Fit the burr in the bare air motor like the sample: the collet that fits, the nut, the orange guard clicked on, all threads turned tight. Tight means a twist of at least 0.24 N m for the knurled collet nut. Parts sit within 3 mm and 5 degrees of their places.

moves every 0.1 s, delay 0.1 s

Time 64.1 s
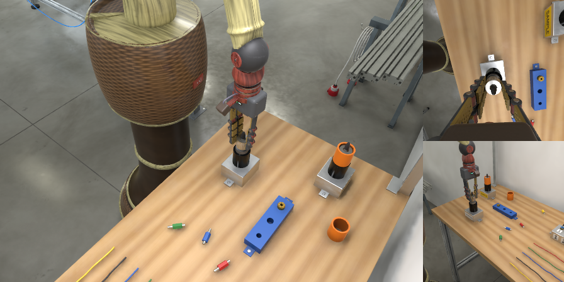C548 R517679420500600500556500417034e488516459

R499498501500554500500
R500498501500555500500
R500498501500555500500
R500498501500554499500
R500498500500554499500
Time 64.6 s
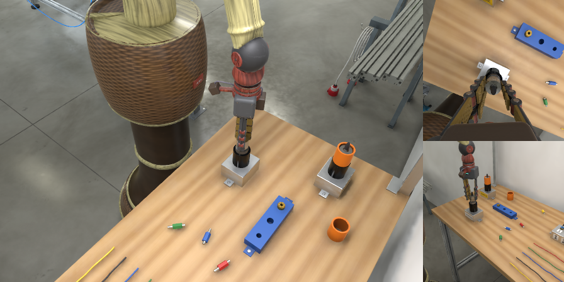C548 R517679420500600500454500411034e488517459

R500498500500554499500
R500498500500554500500
R500498500500554499500
R499498499500554499500
R499498499500554499500
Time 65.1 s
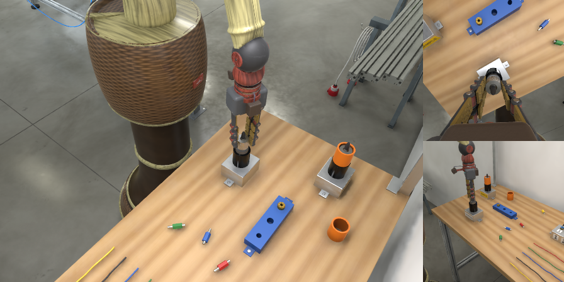C548 R517679420500600500403500477034e488517459

R499498499500555500500
R499498499500555500500
R499498499499554500500
R498498500499554500500
R498498500500554500500
